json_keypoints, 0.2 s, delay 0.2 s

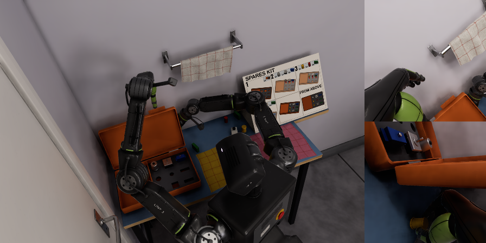R 623 -101 31, 47 2 -88, 9 99 7, 7, tips 15 30 124, 16 61 125, 6 44 68, -10 40 60, -21 40 54. L 481 15 470, 28 -20 -94, -77 54 -34, 96, tips 15 12 123, 21 -106 124, 4 -106 125, -13 -107 122, -28 -104 102. Base. Camera -311 444 1152, 60 -40 -69, -67 -73 -15
{"right": {"points": [567.2, -102.6, 136.8, 622.2, -114.3, 30.0, 624.7, -87.2, 31.8], "thumb": [15.3, 29.8, 124.0], "index": [15.5, 60.7, 125.3], "middle": [6.3, 43.6, 68.0], "ring": [-9.9, 39.9, 60.3], "little": [-21.3, 39.7, 54.2]}, "left": {"points": [447.8, 38.3, 583.2, 436.2, 46.0, 450.7, 525.9, -16.2, 490.0], "thumb": [15.0, 12.0, 123.1], "index": [21.1, -105.7, 124.2], "middle": [4.0, -106.2, 125.3], "ring": [-12.6, -106.9, 121.5], "little": [-28.1, -104.4, 102.2]}, "base": [0.0, 0.0, 0.000]}

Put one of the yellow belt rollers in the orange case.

{"right": {"points": [563.9, -106.3, 143.3, 619.2, -113.8, 36.6, 620.8, -93.9, 37.9], "thumb": [16.2, 40.0, 121.3], "index": [17.1, 50.7, 122.3], "middle": [6.4, 43.7, 63.6], "ring": [-9.9, 40.9, 57.3], "little": [-21.5, 41.1, 51.1]}, "left": {"points": [447.9, 38.4, 583.2, 436.2, 46.1, 450.7, 526.0, -16.1, 489.9]}}
